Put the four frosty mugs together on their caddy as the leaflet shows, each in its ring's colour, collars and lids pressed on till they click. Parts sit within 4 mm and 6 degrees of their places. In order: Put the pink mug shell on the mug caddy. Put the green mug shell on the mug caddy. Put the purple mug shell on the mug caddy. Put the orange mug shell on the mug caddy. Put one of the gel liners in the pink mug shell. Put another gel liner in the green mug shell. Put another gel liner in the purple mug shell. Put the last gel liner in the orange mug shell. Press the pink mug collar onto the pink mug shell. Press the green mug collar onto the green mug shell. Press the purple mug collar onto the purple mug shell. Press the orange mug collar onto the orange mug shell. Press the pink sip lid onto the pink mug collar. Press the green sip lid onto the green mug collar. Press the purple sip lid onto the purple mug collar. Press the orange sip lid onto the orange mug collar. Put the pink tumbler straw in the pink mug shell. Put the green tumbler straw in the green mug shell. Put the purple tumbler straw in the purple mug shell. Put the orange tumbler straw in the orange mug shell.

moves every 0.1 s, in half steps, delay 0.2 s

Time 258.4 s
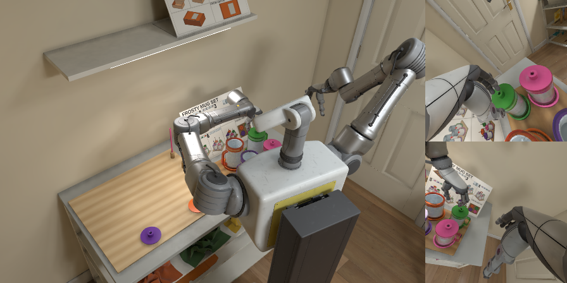C540 R616731591500600500458500591104t509490633i525612635m507613635r489613631e657627505 L547770599500600504423503437045t514480634i526419635m507419635r489457571e468712516

L423494414498506499500
L422494416498506499500e409494446
L422494416497508500500
L423494414496508499500
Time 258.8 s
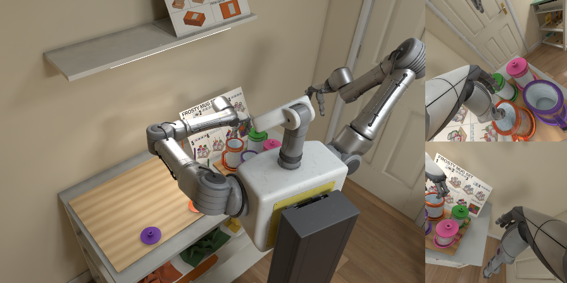C540 R616731591500600500458500591104t509490633i525612635m507613635r489613631e657627505 L531768582501600505420504440045t514480634i526419635m507418635r489457571e445713505

L423494414496508499500
L422494416498508499500
L422496416498508499500
L422496416497506500500
